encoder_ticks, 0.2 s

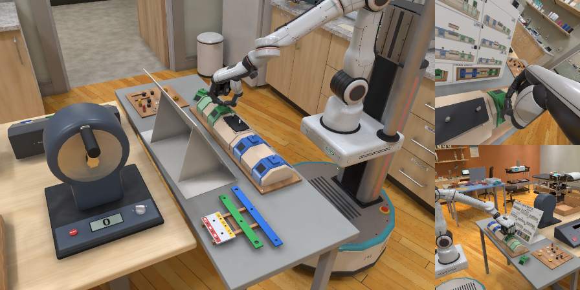R joints 8 -7 126 -52 38 55, 554 -138 89, 5 -4 -100, 73 -68 6, 0, tips 25 55 154, 26 77 156, 9 64 89, -14 61 80, -31 60 72. Torso joints 321. Base. Camera 1107 1013 825, -34 -73 -59, -91 41 2
2142,1966,3484,1453,2484,2677,0,25,55,154,26,77,156,9,64,89,-14,61,80,-31,60,72,321,0,0,2048

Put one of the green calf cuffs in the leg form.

2141,1968,3486,1449,2481,2683,0,25,60,151,27,72,153,9,64,89,-14,61,80,-30,59,73,321,0,0,2048
